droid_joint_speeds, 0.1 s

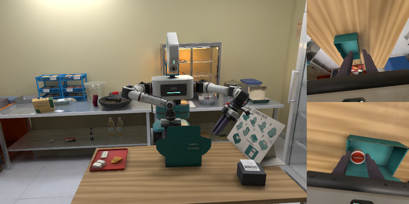R joints 99 21 -106 97 88 -75 78, 486 -60 110, 16 -1 -99, 3 100 0, 50. L joints 91 36 -80 54 116 -89 -71, 595 193 231, -2 -55 -84, 100 -3 0, 33. Torso joints 386. Base. Camera 1769 -197 768, -96 2 -27, 3 100 -3

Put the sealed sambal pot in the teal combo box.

[-0.17, -0.73, 0.12, -0.65, 0.00, -0.08, 0.10, 0.63, 0.00, 0.00, 0.00, 0.01, 0.00, 0.00, 0.01, 0.74, 0.000, 0.000, 0.000, 0.00]
